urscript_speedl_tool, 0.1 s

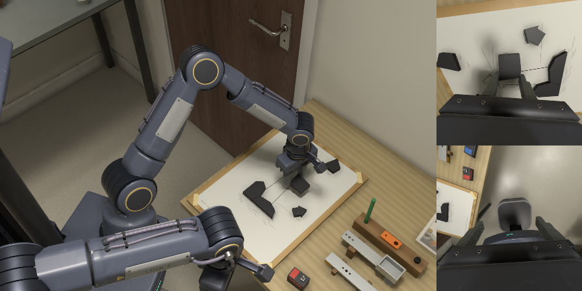R -34 920 361, 0 100 0, -38 0 -93, 110. L 168 1149 770, 0 100 0, -85 0 -52, 40. Base. Camera 1194, -4 79 61, 100 5 0

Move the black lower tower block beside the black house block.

speedl(in_tool([0.000, 0.000, 0.000, 0.00, 0.00, 0.00]), a=5) # right
rq_move(0) # right
speedl(in_tool([-0.005, 0.072, 0.003, -0.01, 0.00, 1.87]), a=5) # left
rq_move(182) # left
set_base([0.000, 0.000, 0.00])
